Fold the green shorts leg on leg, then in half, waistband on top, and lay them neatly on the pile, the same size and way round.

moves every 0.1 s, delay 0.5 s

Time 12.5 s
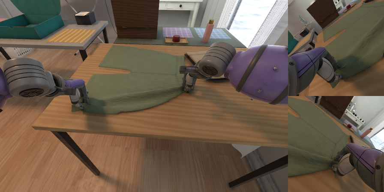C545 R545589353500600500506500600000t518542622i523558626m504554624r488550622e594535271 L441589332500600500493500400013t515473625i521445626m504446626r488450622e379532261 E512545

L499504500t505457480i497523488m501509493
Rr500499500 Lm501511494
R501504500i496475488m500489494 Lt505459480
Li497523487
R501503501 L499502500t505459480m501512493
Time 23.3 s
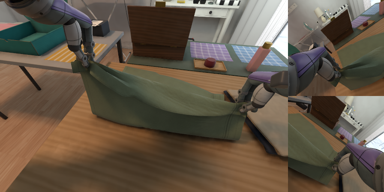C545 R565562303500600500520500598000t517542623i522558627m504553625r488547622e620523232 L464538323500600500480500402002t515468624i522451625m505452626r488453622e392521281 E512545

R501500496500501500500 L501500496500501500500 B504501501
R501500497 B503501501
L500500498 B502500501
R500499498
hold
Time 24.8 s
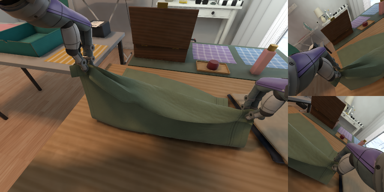C545 R566562298500600500520500598000t517542623i522558627m504553625r488547622e621523228 L465538319500600500479500402002t515468624i522451625m505452626r488453622e391521281 E512545

hold
R501501502 L502502506
R502502505 L504504513
R503504507 L506506518
R503504508 L506507520
R503504508 L506509522
R503505509500501500500 L507509523500501500500
R503506510 L507511525
R504507511 L508513527
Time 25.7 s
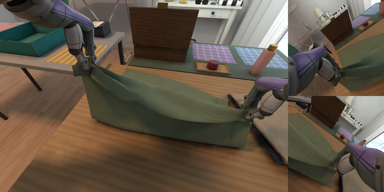C545 R566563299500600499520501598000t517542623i522558627m504553625r488547622e621523229 L466539322500600500479500402002t515468624i522451625m505452626r488453622e393522283 E512545

R504507512 L508515527
R504509512 L509517528
R504510512 L508519528501501500500e510506508
R504510513500501500500 L508521528e509506507
R504510513 L508522527
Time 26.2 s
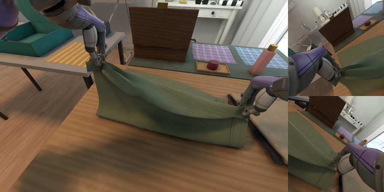C545 R568565304500600499521501598000t517542623i522558627m504553625r488547622e620525231 L469544334500600499479499402002t515468624i522451625m505452626r488453622e398525288 E512545

R504512512 L508524526
R505513512 L508525526
R505513512501501500500 L507524525
R504513512 L506525524
R504513511 L506526522500501500500
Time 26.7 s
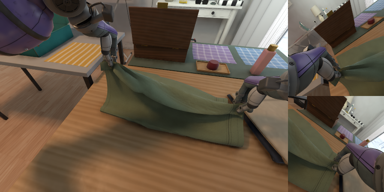C545 R570570310500600499522501598000t517542623i522558627m504553625r488547622e619527235 L473554348500600500478499403002t515468624i522451625m505452626r488453622e404529293 E512545

R503513509 L506525520
R503513508 L505525518
R502512507 L504524515
R502512507500501500500 L503524514e507507503
R502510506 L503522512501501500500
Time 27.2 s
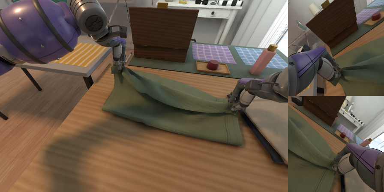C545 R572577317500600500523500597000t517542623i522558627m504553625r488547622e618529237 L477567361500600499478499403002t515468624i522451625m505451626r488453622e410535297 E512545

R501510505 L503519511
R500508504e498499504 L503517509
R501508503 L502515508
R501504502 L500509504
hold
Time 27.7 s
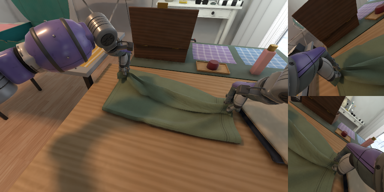C545 R573583321500600499524501597000t517542623i522558627m504553625r488547622e617532240 L479579370500600499477499403002t515468624i522451625m505451626r488453622e415539299 E512545

L500501500
hold
hold
hold
L500500502
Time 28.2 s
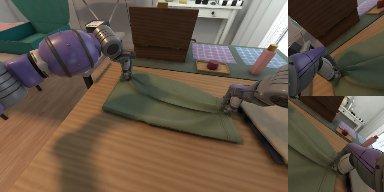C545 R573587322500600500524500597000t517542623i522558627m504553625r488547622e617532241 L480586373500600500476500403002t516468624i522451625m505452626r488453622e418542300 E512545

R501501501 L500500505
R502501501 L501501507
R502501501 L501501507
R502501501 L500501506
L500501505
L500501504
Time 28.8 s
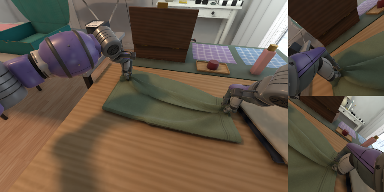C545 R573587322500600500524500597000t517542623i522558627m504553625r488547622e617532241 L480587374500600500476500403002t516468624i522451625m505452626r488453622e418542300 E512545

hold
hold
hold
Rt502531483i497474488m501490494r500502500 Lt504462482i497522489m500511494r500498500
Rt500511495i498491496m501503499r499508501 Lt502480493i499504498m499496499r499491501
